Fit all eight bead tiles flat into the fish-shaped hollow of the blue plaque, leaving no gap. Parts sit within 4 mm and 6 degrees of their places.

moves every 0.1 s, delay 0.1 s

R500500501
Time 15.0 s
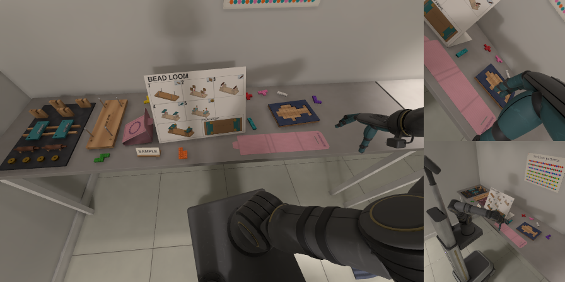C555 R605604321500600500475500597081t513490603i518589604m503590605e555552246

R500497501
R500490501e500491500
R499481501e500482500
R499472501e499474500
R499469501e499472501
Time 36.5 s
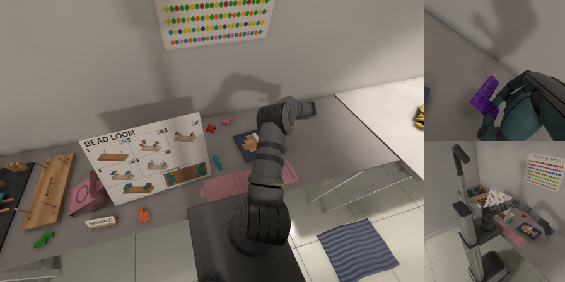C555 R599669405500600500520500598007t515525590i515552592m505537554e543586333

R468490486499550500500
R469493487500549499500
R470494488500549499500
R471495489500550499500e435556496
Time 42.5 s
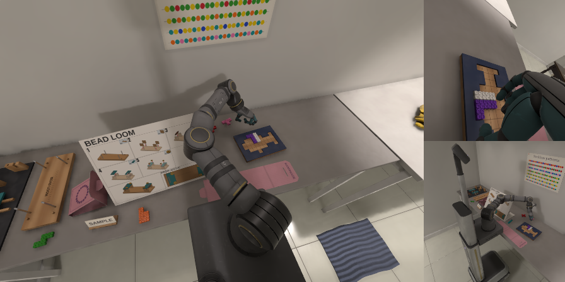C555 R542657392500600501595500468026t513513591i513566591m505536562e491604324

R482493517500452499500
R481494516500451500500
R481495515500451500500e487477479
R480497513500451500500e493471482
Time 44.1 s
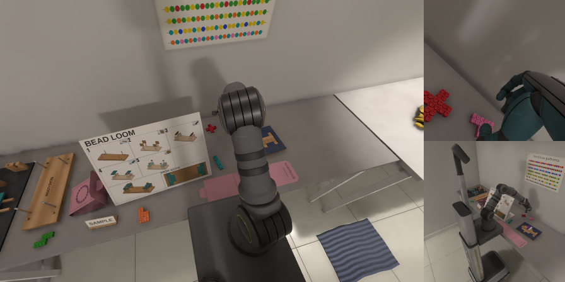C555 R513656403500600499473501596026t513513591i513566591m505536562e516563316

R474514496500450501500
R475518495500452501500
R478522494500455500500
R483526495500463500500
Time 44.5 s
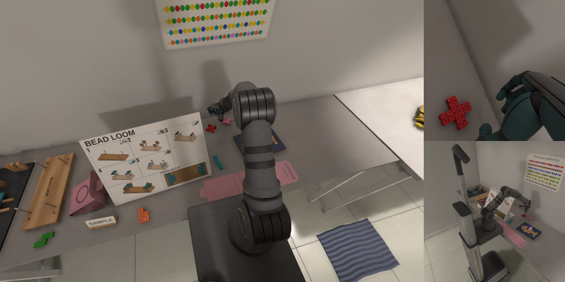C555 R505661402500600500427500568026t513513591i513566591m505536562e525567322

R488530496500473500500
R493529498499484501500
R497525498
R499516499
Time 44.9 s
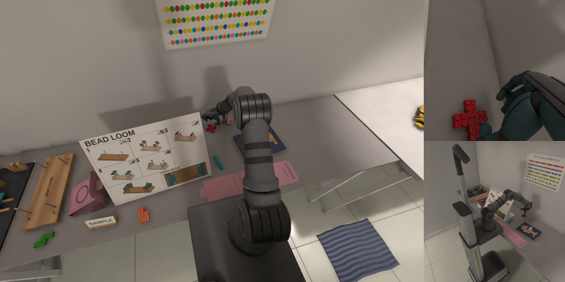C555 R500670401500600500410500544026t513513591i513566591m505536562e526576329

R500509499
R500503500
hold
hold
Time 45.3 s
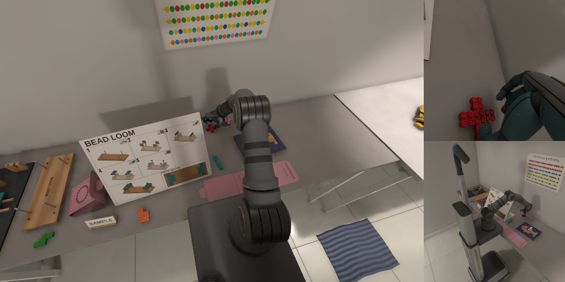C555 R500673401500600500410500543026t513513591i513566591m505536562e527579330

hold
R501508500
R500516500
R500521500
R500519501e498512505
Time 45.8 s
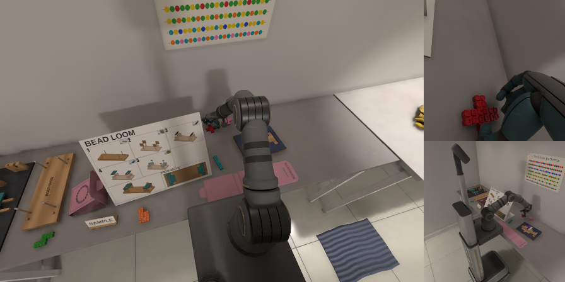C555 R500676401500600499410500543026t513513591i513566591m505536562e527580331

R501513500
R501508500t500503500i500497500
Rt501505500i501495500
hold
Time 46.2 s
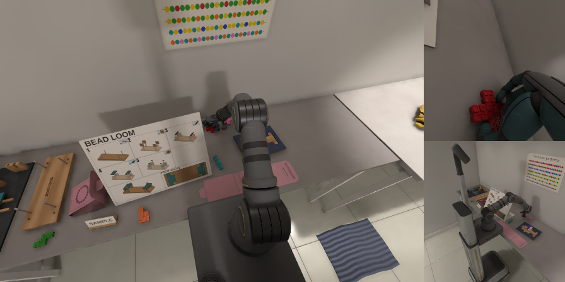C555 R500680401500600499410500543024t513514591i513565591m505536562e527583333

Ri501495500
Ri500495500
Rt500499500i500499500
Ri500499499
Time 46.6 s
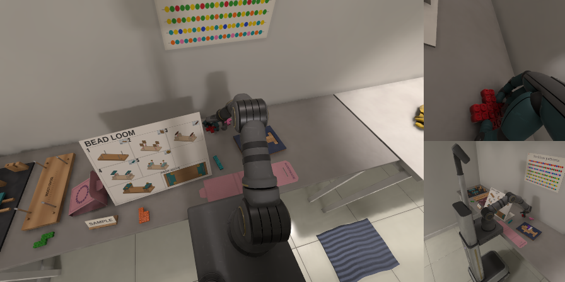C555 R500681401500600500410500543019t514517591i514560592m505536562e527584333

Rt500502499i501497498m500500498
Rt500505499i501495498m500500497
hold
Rt500506499i500493499m500500497
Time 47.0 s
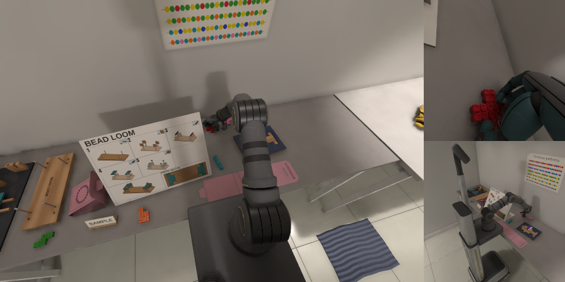C555 R500681401500600500410500543018t514517591i515559591m505536560e527584333

R500497500t500506498m500500497
R500492500
R501482499m500500497
R504470498
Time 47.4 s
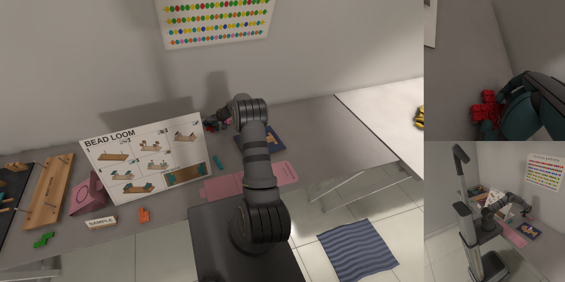C555 R500679401500600500410500543018t514518591i514559592m505536557e527583332

R515463492
R531463483i501493497m500500498
R549469473
R561478465
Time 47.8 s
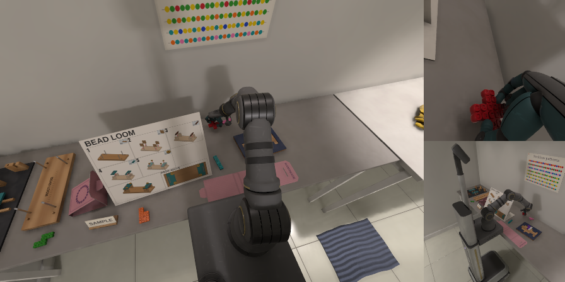C555 R506669398500600500410500543018t514518591i514559592m505537554e528575328

R569486461m500501499
R572493459
R574498458e525485483
R574501458
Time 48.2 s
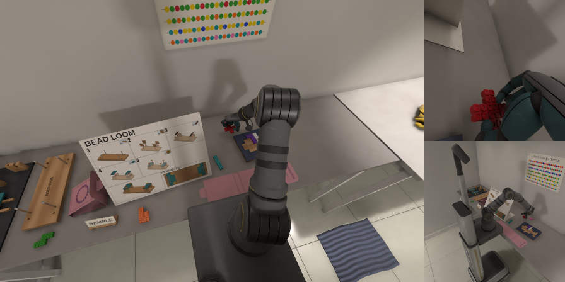C555 R527664386500600500410500543018t514518591i514559592m505537553e537566321

R571504460
R567507462
R557512468
R544517475500500499500
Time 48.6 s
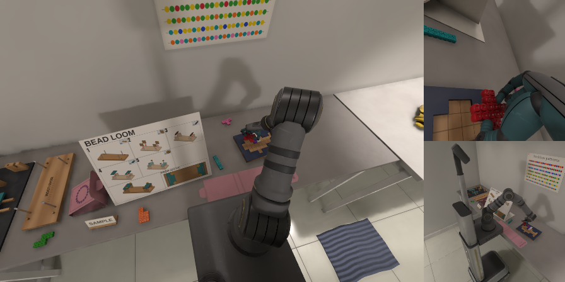C555 R550665373499600500410500543018t514518591i514559592m505537553e545563317

R529520484
R515519491
R506514497
hold
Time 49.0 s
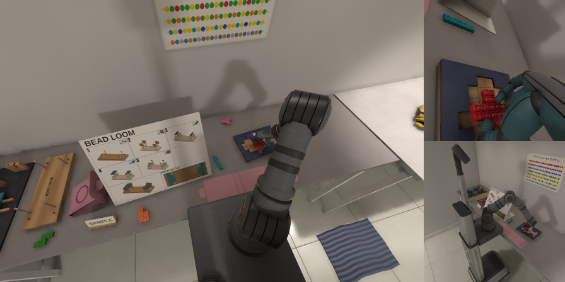C555 R559671367500600500410500543018t514518591i514559592m505537553e551566318

hold
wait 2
R500502500499498501500
R500505500498497502500
R501507500
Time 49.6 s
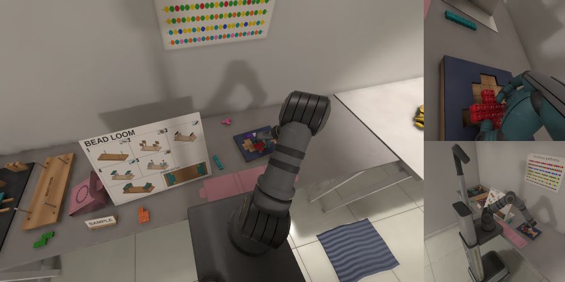C555 R559673367500600500410500543018t514518591i514559592m505537553e552567319

R500507500
R500506500
hold
R500503500
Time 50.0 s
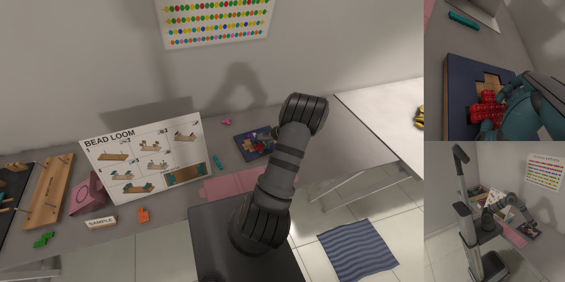C555 R559675367498600498409499540018t514518591i514559592m505537553e553570320

R500503500t500504499i501494498
Rt500501500i500498500
Rt500499500i500501500
Rt500498500i500502500
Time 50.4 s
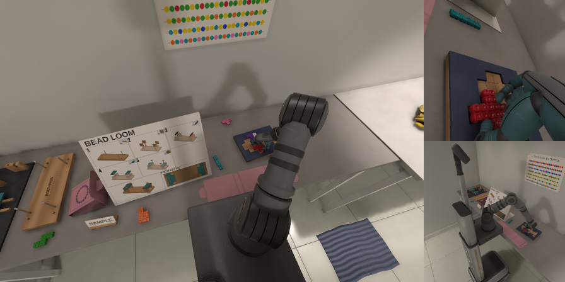C555 R559676367499600498409499540018t514518591i514559592m505537553e553570321

Rt500497500i500502500
Ri500502500
Ri500502500m500500501
Rt500500499m500499505
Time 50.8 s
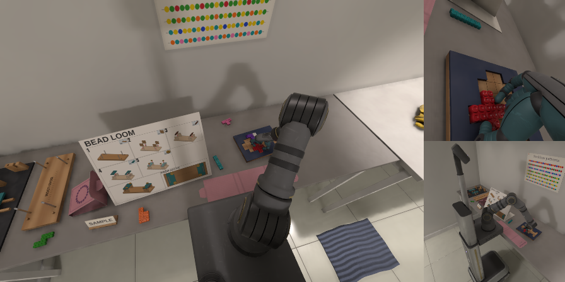C555 R559676367499600498409499540022t514515591i514561592m505537553e553570321

Rm500499506
Rm500499506
Rm500500505
hold
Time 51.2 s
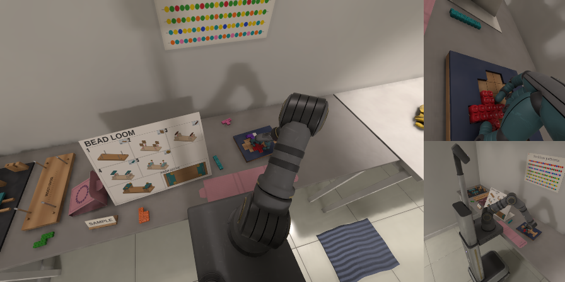C555 R559676367499600498409499540022t514515590i514563592m505536559e553570321

hold
R500495501m500500501
R499489501t500502500i500497499
R496480501502497500500t500504500i500495499
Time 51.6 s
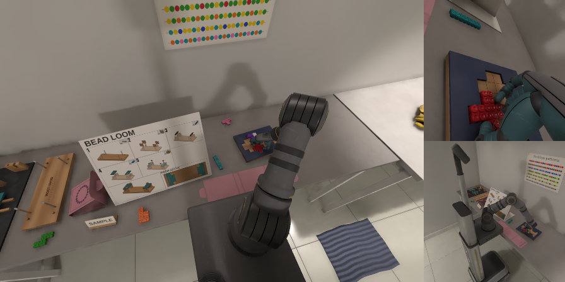C555 R559675367498600498409499540022t514515590i514563592m505536562e553570321

R490473501504493499500i500495500
R476473502508483497500t500504500
R461477502513474496500
R449484499517464496500t500501500i500498499
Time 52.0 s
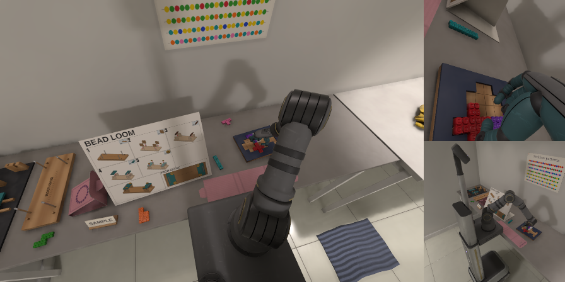C555 R555668368500600504405499531015t514519590i514558592m505536562e550565317

R442490495521458498500i500500499
R440495488522455501500t500499500i500499499
R439498480522456503500t500502499i500497499m500500499e496490490
R439501469518464504500t501500500i500500501m500501500e514491483
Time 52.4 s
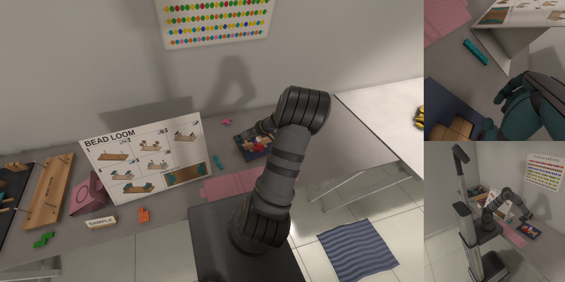C555 R537664367496597526401499485015t514520590i514557591m505536562e546560314

R440503460513473504500t500503500i500498500m500500499e528492477
R447505454507484503500t500500501i499502501m500500501e534495475
R455508453i500502500e531498479
R468514460e529505488
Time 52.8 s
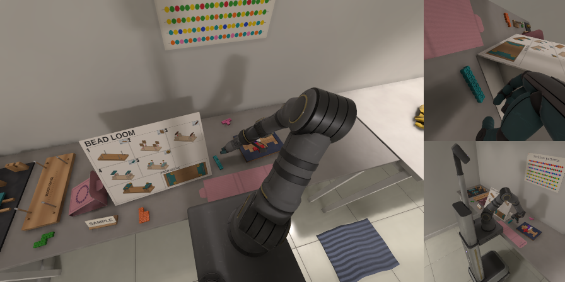C555 R518666355483592536410500457012t514521590i514556591m505536562e551558308

R478518470i500501500e528512497
R488519483e524515503
R494515492e518514506
R498510497
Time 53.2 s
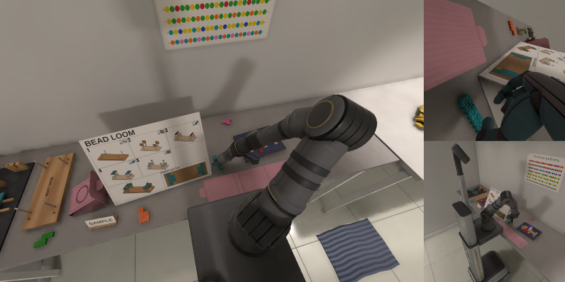C555 R511671345482591536410500456014t514521591i514558591m505536562e560560305

hold
hold
R500500501
hold
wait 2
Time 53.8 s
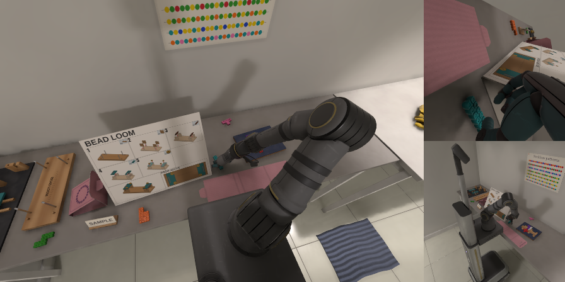C555 R510673345482591536410500456014t514521591i514558591m505536562e563563306

R500508500
R500517500
R500521500
R500519500
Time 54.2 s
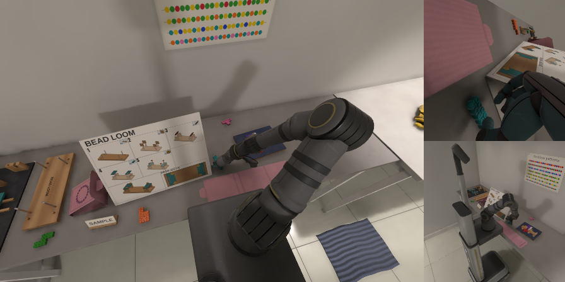C555 R510676345482591536410500456014t514521591i514558591m505536562e564564308

R500513500e513515505
Rt501503500i500497500e511511501
R500503501501501500500t501505500i501495500
hold
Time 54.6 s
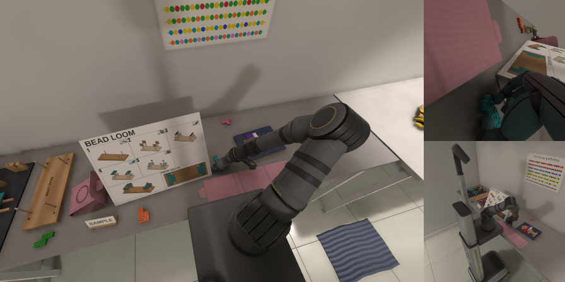C555 R510680344482591536410500456012t514522591i514557591m505536562e568570310

Ri500495500e505503498
R500500501500500500500t500498500i500499500
Rt500501498i500497498m500500499
Rt500504497i501495497m500500497
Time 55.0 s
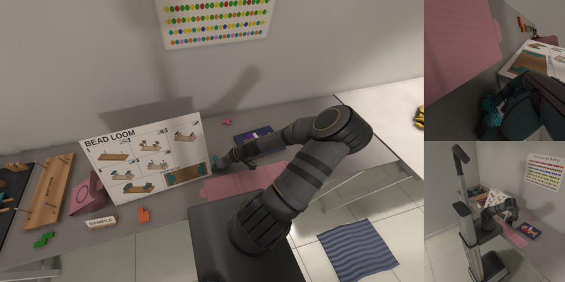C555 R510680345482591537410500457009t515524591i515554592m505536562e570571310

Rt500507497i501494497
R500500500m500500497
Rt501507498i501493498m500500497
hold
